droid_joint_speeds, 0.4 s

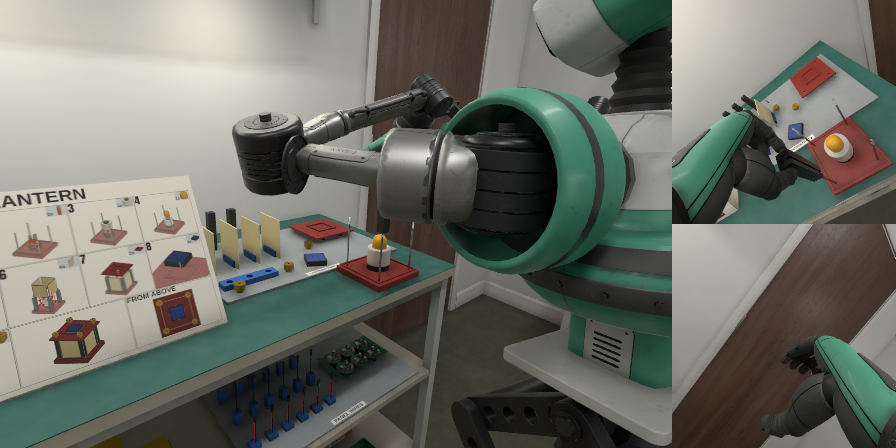R joints 68 95 -48 120 -133 35 -128, 567 -381 331, 64 -1 -77, 77 0 64, 71, tips 15 4 125, 21 90 125, 4 90 125, -12 90 122, -27 91 109. L joints 98 44 -72 126 61 -106 88, 457 104 241, 2 -1 -100, -96 -26 -2, 5, tips 15 -33 124, 15 -61 125, 7 -45 63, -10 -43 56, -22 -42 51. Torso joints 224. Base. Camera -240 547 416, 86 -40 -30, -41 -91 4

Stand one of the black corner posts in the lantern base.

[0.00, 0.00, 0.00, 0.00, 0.00, 0.00, 0.00, 0.26, 0.000, 0.000, 0.000, 0.000, 0.000, 0.000, 0.000, 0.000, 0.000, 0.000, 0.000, 0.000, 0.000, 0.000, 0.000, -0.16, 0.04, -0.12, 0.08, -0.20, 0.11, 0.07, 1.00, 0.000, 0.000, 0.000, 0.000, 0.000, 0.000, 0.000, 0.000, 0.000, 0.000, 0.000, 0.000, 0.000, 0.000, 0.000, 0.000, 0.000, 0.000, 0.000]
